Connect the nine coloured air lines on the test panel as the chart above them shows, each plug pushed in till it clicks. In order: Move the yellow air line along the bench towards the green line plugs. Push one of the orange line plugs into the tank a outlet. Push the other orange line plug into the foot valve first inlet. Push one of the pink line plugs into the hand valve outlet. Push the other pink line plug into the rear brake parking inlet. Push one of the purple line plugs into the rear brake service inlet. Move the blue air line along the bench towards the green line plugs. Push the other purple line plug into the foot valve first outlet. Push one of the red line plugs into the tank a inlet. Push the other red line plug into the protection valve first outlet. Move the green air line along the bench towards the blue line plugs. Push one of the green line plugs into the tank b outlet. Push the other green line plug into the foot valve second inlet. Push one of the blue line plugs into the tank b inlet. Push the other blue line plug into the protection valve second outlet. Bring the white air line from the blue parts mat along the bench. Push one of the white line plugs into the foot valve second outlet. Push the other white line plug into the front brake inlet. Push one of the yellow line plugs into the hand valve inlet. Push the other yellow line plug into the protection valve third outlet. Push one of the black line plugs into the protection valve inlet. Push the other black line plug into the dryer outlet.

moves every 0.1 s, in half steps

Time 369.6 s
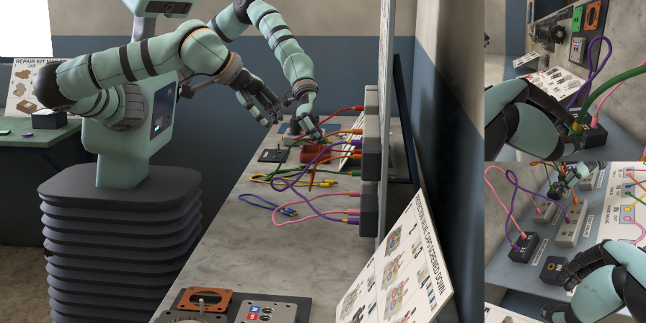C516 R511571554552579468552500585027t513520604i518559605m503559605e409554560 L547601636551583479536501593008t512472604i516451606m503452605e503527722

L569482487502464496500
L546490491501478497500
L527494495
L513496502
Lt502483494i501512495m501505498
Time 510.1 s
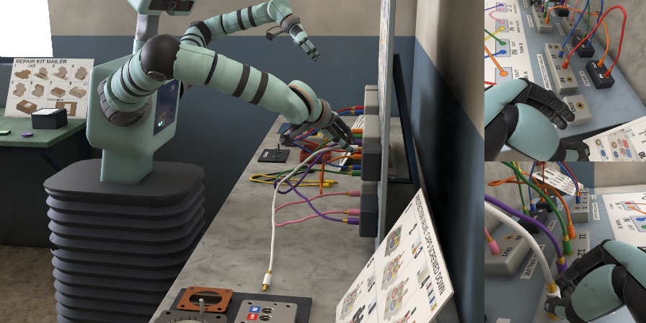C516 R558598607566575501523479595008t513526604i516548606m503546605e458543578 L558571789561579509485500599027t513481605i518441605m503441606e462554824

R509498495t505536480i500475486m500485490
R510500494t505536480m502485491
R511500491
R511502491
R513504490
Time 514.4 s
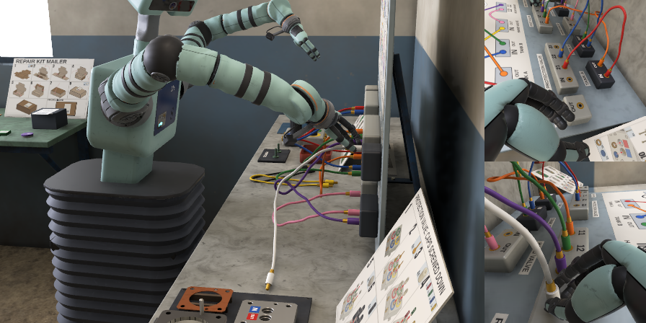C516 R560598606566575501523479595010t513526604i518550606m502546605e459544578 L558571789561579509485500599027t513481605i518441605m503441606e462554824

Rt500498500i500502500m500503500
Rt500495500i500507499m500508500
Rt500491500i500509499m500511500
Rt500494500i500507499m501509500
Rt500498500
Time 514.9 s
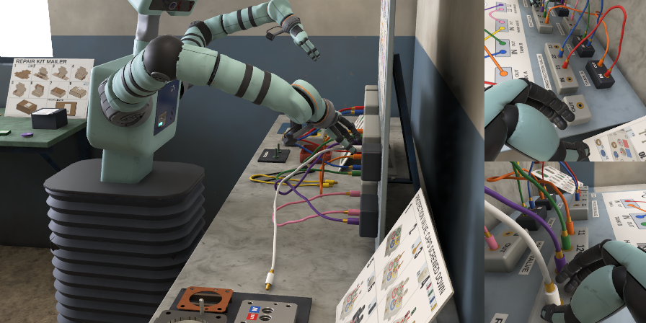C516 R560598606566575501523479595027t513519604i518558605m502557605e459544579 L558571789561579509485500599027t513481605i518441605m503441606e462554824

Ri500501500m501502500
Rm501501500e498520489
R498498501e498538480
R497498499e495540480
R496498498500500500500e498544480
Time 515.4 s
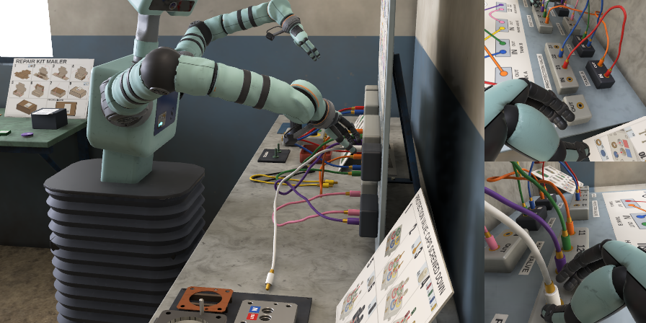C516 R560598606566575500523479595028t513519604i518559605m503559605e458549575 L558571789561579509485500599027t513481605i518441605m503441606e462554824

Re496546481
R497496499500500500500e500546484
Re501546486
Re500550488 Le504502500
Re504552491
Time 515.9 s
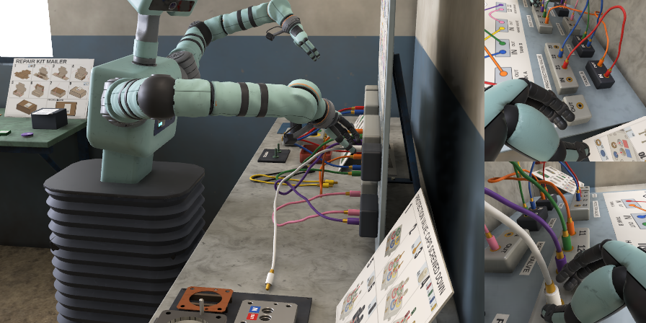C516 R560598606566575500523480595028t513519604i518559605m503559605e456562571 L558571789561579509485500599027t513481605i518441605m503441606e462554824

Re505554492
Re506560494
Re508558498
R498496501e508560502
R497496502500498500500e510560506
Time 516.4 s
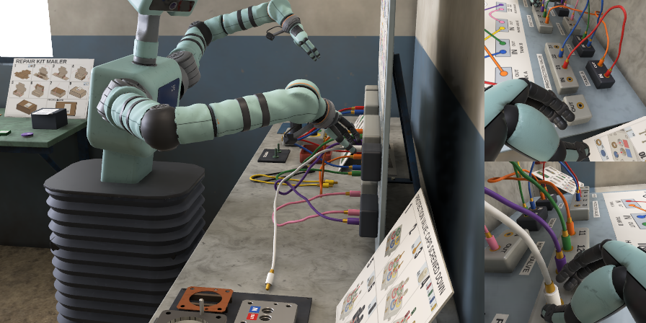C516 R560598606566575500523479595028t513519604i518559605m503559605e457577569 L558571789561579509485500599027t513481605i518441605m503441606e462554824

R491492496503492498500e510548506
R485486490507484496500e502532503
R469476483511470496500e498516501
R450470478517454497500
R440470473522446498500
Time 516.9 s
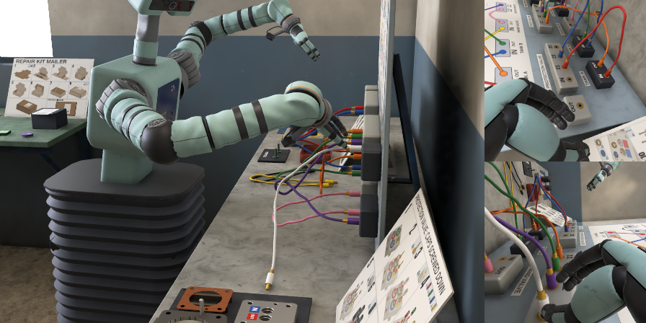C516 R551593603564572527495469595028t513519604i518559605m503559605e457585570 L558571789561579509485500599027t513481605i518441605m503441606e462554824

R435476469526448501500
R435490469533466508500
R434502467536486518500
R434516467527514521500
R437526468515540521500
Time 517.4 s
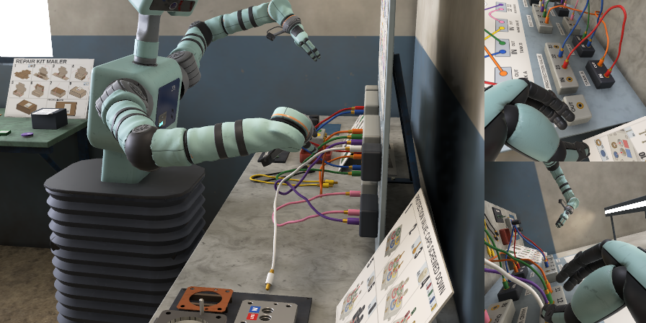C516 R534594594553568552491444582028t513519604i518559605m503559605e448587567 L558571789561579509485500599027t513481605i518441605m503441606e462554824

R440534470508552521500
R446540472502554520500
R455546471500554519500
R461550470500554519500
R466554469500556519500
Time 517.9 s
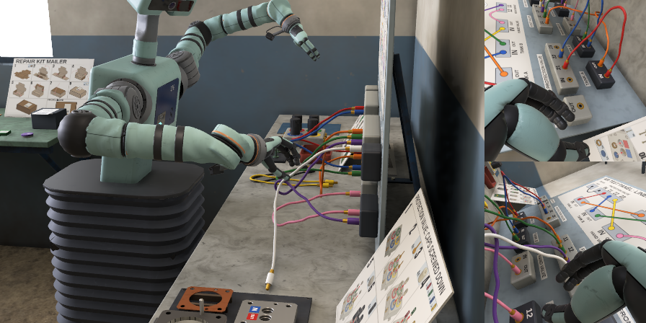C516 R521607585559577523544445572028t513519604i518559605m503559605e417578562 L558571789561579509485500599027t513481605i518441605m503441606e462554824

R468556470499556522500
R469558472499554522500
R471560471501554521500
R474560469502554522500
R477560469503554524500
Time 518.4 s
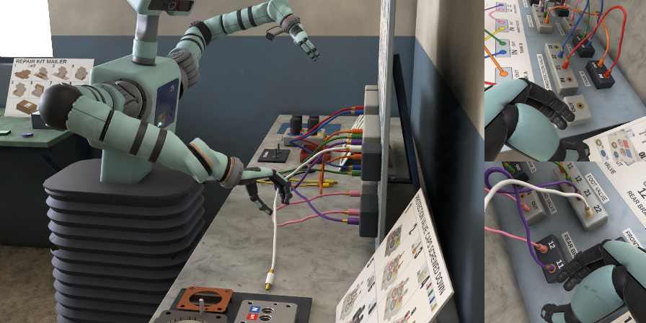C516 R514624576546589496583458537028t513519604i518559605m503559605e409565565 L558571789561579509485500599027t513481605i518441605m503441606e462554824

R481562472504554523500
R482564474504554523500
R485564474507554524500
R488566479509554523500
R492562486511554522500
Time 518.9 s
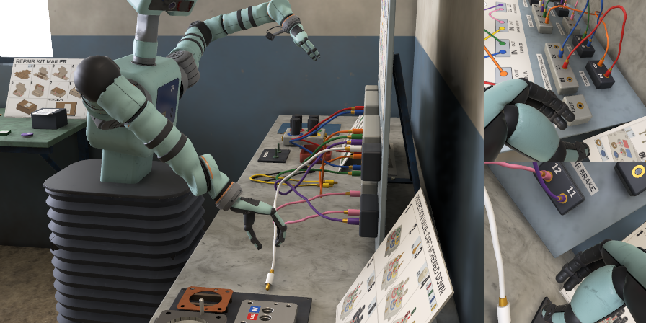C516 R510641570523596486597475492028t513519604i518559605m503559605e426552569 L558571789561579510485500599027t513481605i518441605m503441606e462554824

R498554492511552522500
R500538496508540518500
R499522498506524510500
R499508498503512505500
hold
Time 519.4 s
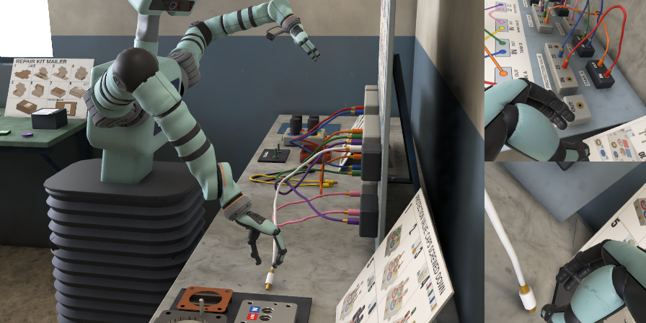C516 R509651569506599490591490461028t513519604i518559605m503559605e444549575 L558571789561579509485500599027t513481605i518441605m503441606e462554824

hold
hold
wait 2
R500512504
R502526508
R505530509
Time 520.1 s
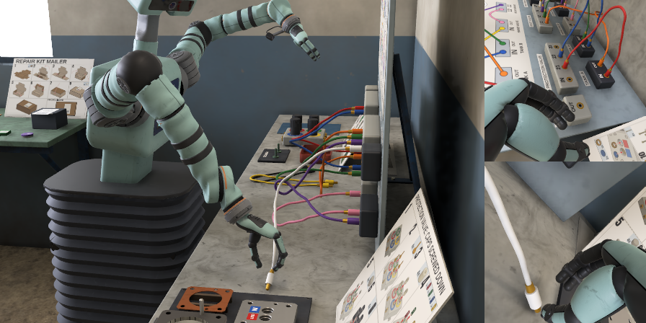C516 R510653570506599490591490461028t513519604i518559605m503559605e446551576 L558571789561579509485500599027t513481605i518441605m503441606e462554824

R505528509499500498500
R501524506
R500516504e524512509
R499508503e523504512
R500504500e517502509
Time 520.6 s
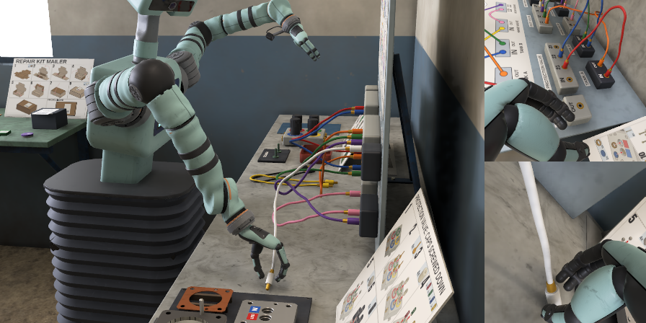C516 R511661572507599489591490461028t513519604i518559605m503559605e452555577 L558571789561579509485500599027t513481605i518441605m503441606e462555824

hold
R498498501
hold
hold
Rt500502500i500498500m500497500
Rt500504500i500496500m500495500
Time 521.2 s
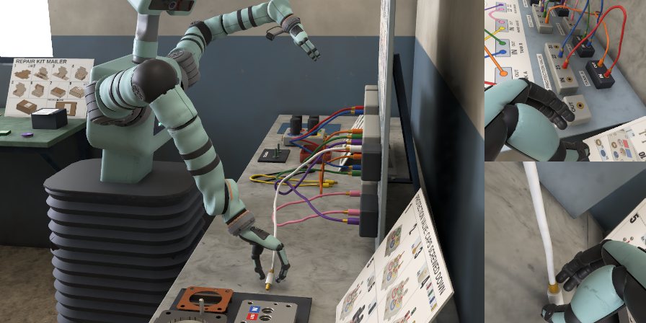C516 R511661572507599489591490461026t513520604i518559605m503558605e453555578 L558571789561579509485500599027t513481605i518441605m503441606e462554824

R497498499i500496500
Rt500503500i500496500m500495500
Rt500503500i500496500m500495500
Ri500496500m500495500
Rt500503500i500496500m500495500
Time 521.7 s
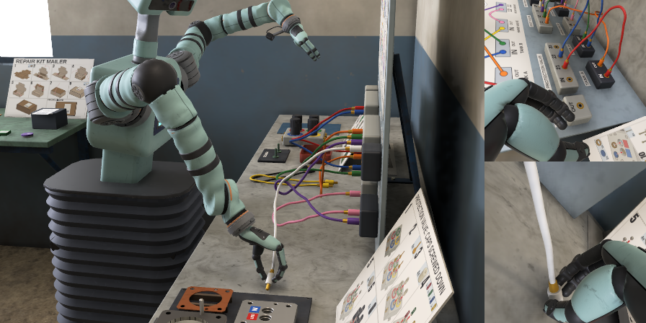C516 R511661572507599489591490461014t513525604i518552605m503550605e453555577 L558571789561579509485500599027t513481605i518441605m503441606e462554824

Rt500503500i500495500m500495500
Rt500503500i500495500m500495500
Rt499498500i500497500m500500499
Rt500507498i500497498m500498498
Rt501515496i500493497m500496498
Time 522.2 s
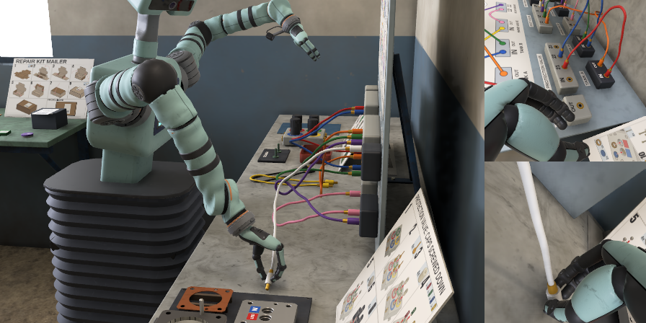C516 R511661572507599489591490461010t513525604i518549605m503548605e453555577 L558571789561579509485500599027t513481605i518441605m503441606e462554824

Rt502520493i499490496m500494498
hold
Ri499488496m501493497
Ri500487495m501492497
hold
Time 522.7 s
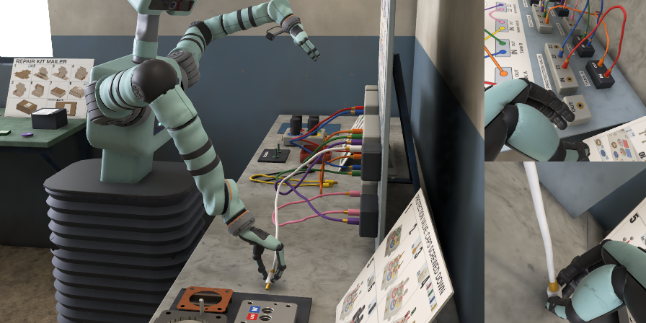C516 R511661572507599489591490461008t513528604i518549605m503547605e453555577 L558571789561579509485500599027t513481605i518441605m503441606e462554824

R497496499
hold
hold
R496488498498492501500
R495472496495482503500
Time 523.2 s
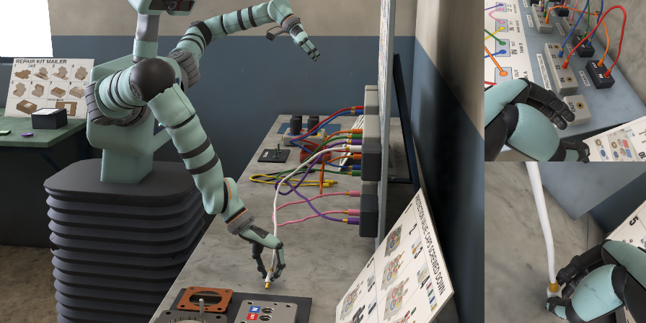C516 R511659571506599488593490465008t513527604i519549605m503547606e452554577 L558571789561579509485500599027t513481605i518441605m503441606e462554824

R497448495489468504500
R499428494485454506500
R505418497482446506500
R512416500481446504500
R519416505480446502500
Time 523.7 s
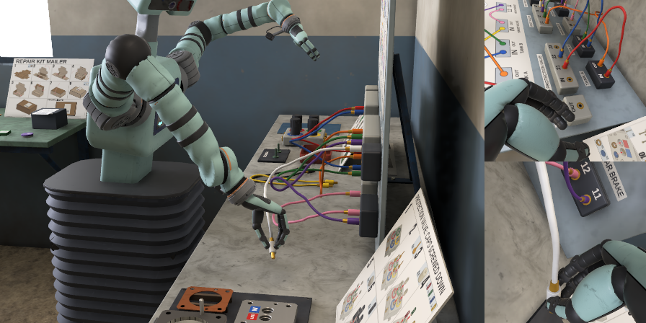C516 R513639570511597476599492511007t513528604i519549605m503546605e440543577 L558571789561579509485500599027t513481605i518441605m503441606e462554824

R526418508479446501500
R532422511480446498500
R538424513482446497500
R541426515483446494500t503516494m501494496
R544430516483446491500
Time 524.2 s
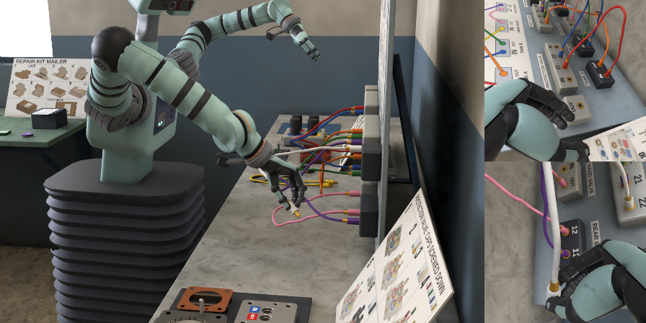C516 R523621573526591469583495556007t513528604i519549605m503546605e434539577 L558571789561579509485500599027t513481605i518441605m503441606e462554824

R545432513485446490500e495534480
R545434513486446488500
R550436510487446487500
R553440508489446486500
R553452503491448485500
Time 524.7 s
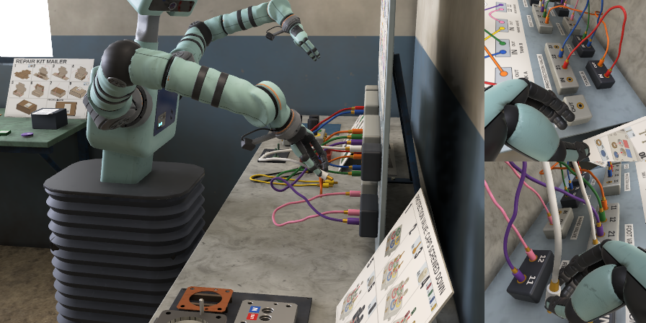C516 R538603576551583477543499590007t514528604i519549605m504545604e439545575 L558571789561579509485500599027t513481605i518441605m503441606e462555824

R549466501491454485500
R537480499496470489500
R522490498499486494500
R508494498498494497500
hold
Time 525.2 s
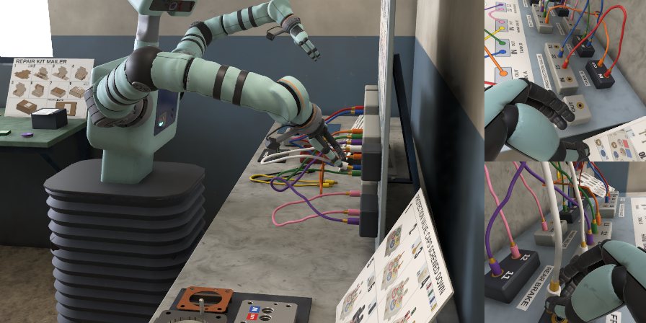C516 R547598576562578488519500598007t514528604i519549605m504545604e450549578 L558571789561579509485500599027t513481605i518441605m503441606e462555824

Rt503517494i498487494m500496498
R498498501
R500498500499500498500
R500498500499498491500
R499498498499494482500
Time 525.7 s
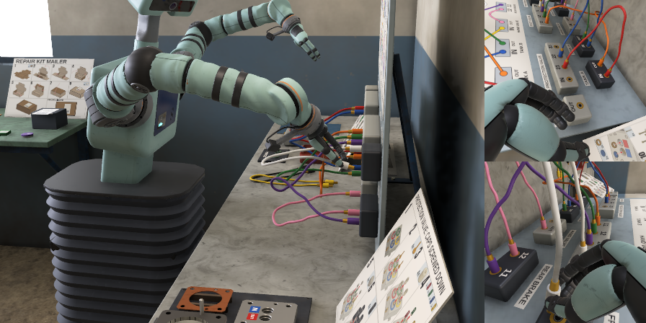C516 R548598576566574488518500598007t514527604i519549605m504545604e449549578 L558571789561579509485500599027t513481605i518441605m503441606e462555824

R499498498497492479500e490508492
R500498500497490479500
R500500500497490479500e498506497
R500500500498492480500
R500498500499496487500
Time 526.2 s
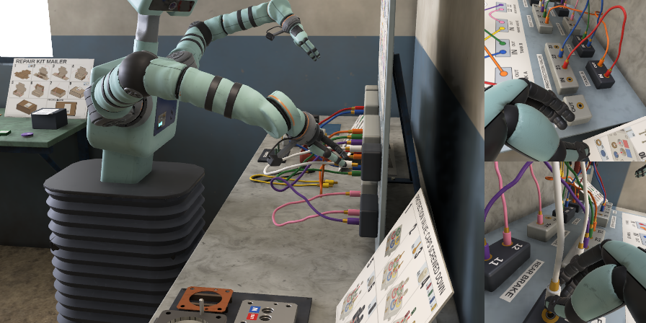C516 R549598576579560492510500599007t514528604i519549605m504545604e446551576 L558571789561579509485500599027t513481605i518441605m503441606e462555824

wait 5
R497496502
hold
hold
Ri498486494m500497499
hold
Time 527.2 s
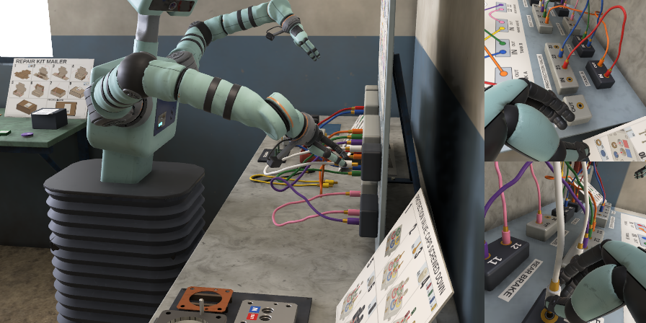C516 R549598576580559492510500599007t514528604i519549605m504545604e446551575 L558571789561579509485500599027t513481605i518441605m503441606e462555824

R499496498501498502500
R501496497e517496509
R503496498498498501500e518494510
R504496500e516494511
R506498499
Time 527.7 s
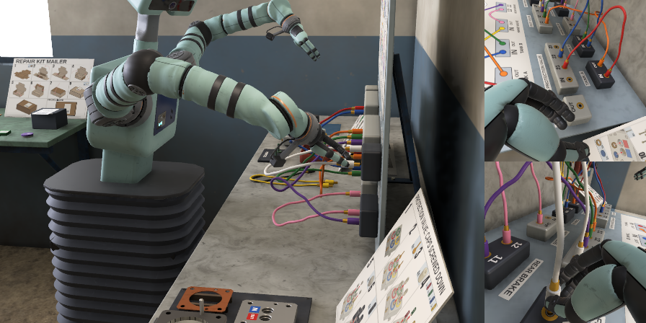C516 R550598576579560493508500600007t514528604i519549605m504545604e449550577 L558571789561579509485500599027t513481605i518441605m503441606e462554824

R508496498
R506496499
hold
hold
hold
hold
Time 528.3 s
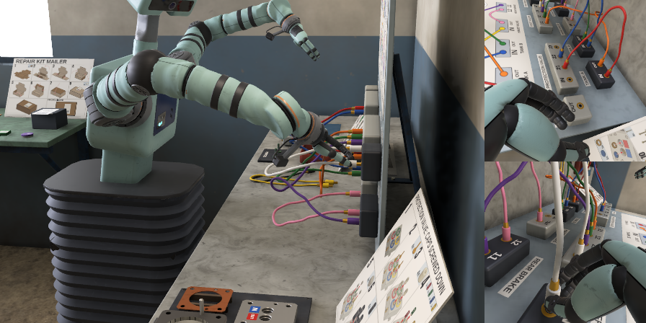C516 R552598576579560493509500600007t515528604i519549605m504545604e451551578 L558571789561579509485500599027t513481605i518441605m503441606e462554824

hold
hold
R504498500
R509498499
R511498498
R510498497t501517494i497485493m500498499
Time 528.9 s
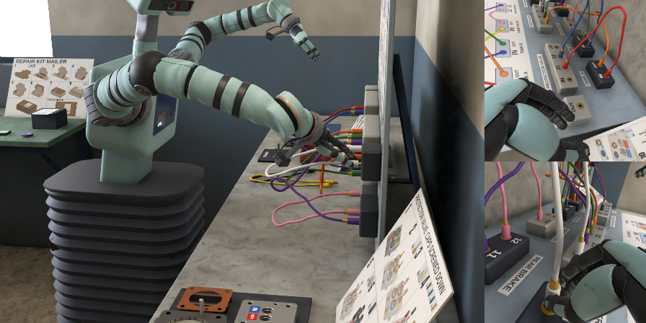C516 R553598576579560493508500600007t516528604i519549605m504545604e452551579 L557571789561579509485500599027t513481605i518441605m503441606e462554824

R506498499
hold
Rt499516494i501486494
hold
hold
